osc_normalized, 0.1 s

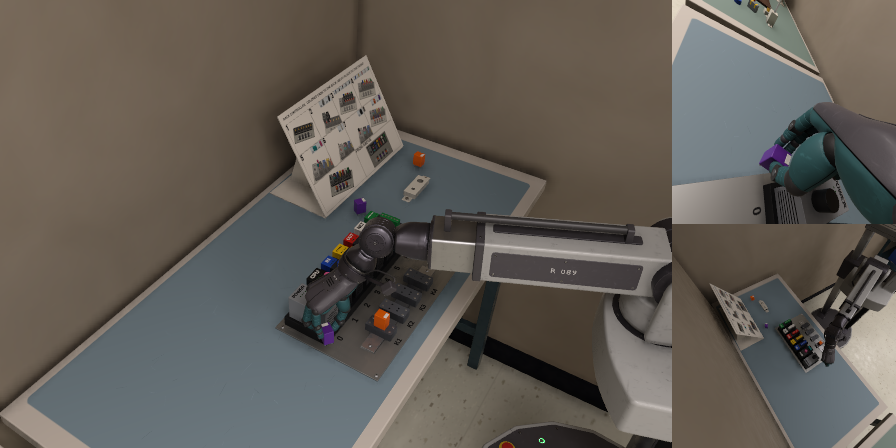R 669 107 100, 0 1 -100, 80 60 0, 17, tips 15 32 121, 23 65 123, 6 65 123, -8 29 64, -17 31 56. Base. Camera 448 968 1142, 18 -74 -65, -97 -24 1

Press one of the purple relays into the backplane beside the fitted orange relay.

[-0.049, -0.049, 0.015, -0.002, -0.004, -0.201, 0.94, 0.000, 0.000, 0.000, 0.000, 0.000, 0.000, 0.000, 0.000, 0.000, 0.000, 0.000, 0.000, 0.000, 0.000, 0.000, 0.000, 0.000, 0.000]
